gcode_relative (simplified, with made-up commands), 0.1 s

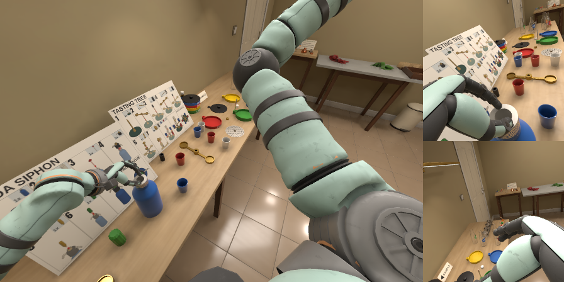R 496 -577 620, 80 24 -55, 29 -96 1, 81, tips 13 -10 103, 18 89 104, 3 90 105. L 474 -15 204, -10 -51 -86, -95 32 -8, 35, tips 19 -26 104, 18 -56 105, 3 -90 105. Base. Head -32 39. Camera 95 -45 646, 63 -41 -66, -52 -85 3

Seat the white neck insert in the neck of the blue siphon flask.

T1 G91 G1 X0.6 Y-0.1 Z-0.4
T2 G91 G1 X0.2 Y0.1 Z-1.9 A0.0 B0.0 C0.0 S37.5
